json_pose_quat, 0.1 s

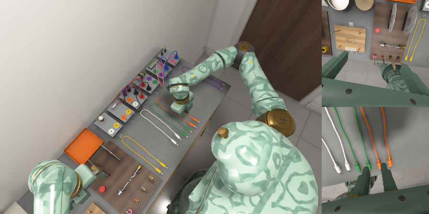R 404 -167 84, -25 -3 -97, 9 -100 1, 24. L 416 329 314, 0 0 -100, 0 -100 0, 110. Base. Camera 215 219 974, 30 -34 -89, -74 -67 0
{"right": {"position": [0.404, -0.167, 0.084], "rotation": [0.011, 0.991, 0.042, -0.125], "gripper": 0.024}, "left": {"position": [0.416, 0.329, 0.314], "rotation": [0.000, -1.000, -0.001, 0.000], "gripper": 0.110}, "base": [0.000, 0.000, 0.000]}

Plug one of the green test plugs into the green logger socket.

{"right": {"position": [0.376, -0.145, 0.064], "rotation": [0.005, 0.975, 0.017, -0.220]}}
